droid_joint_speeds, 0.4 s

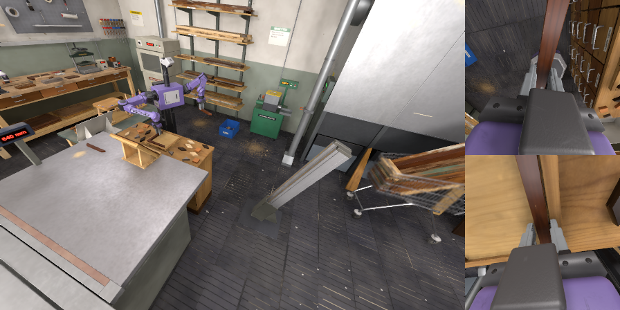R joints 58 87 109 126 52 97 -101, 385 -350 43, 0 0 -100, -93 -36 0, 30. L joints 139 32 50 97 -22 -94 74, 502 158 251, 0 0 -100, 0 -100 0, 24. Torso joints 739. Base. Camera 2006 -979 1115, -49 59 -64, 71 69 10

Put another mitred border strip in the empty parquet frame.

[0.07, 0.11, 0.04, 0.02, 0.10, 0.05, -0.01, 0.68, 0.00, 0.00, 0.00, 0.00, 0.00, 0.00, 0.00, 0.85, 0.000, 0.000, 0.000, 0.000]
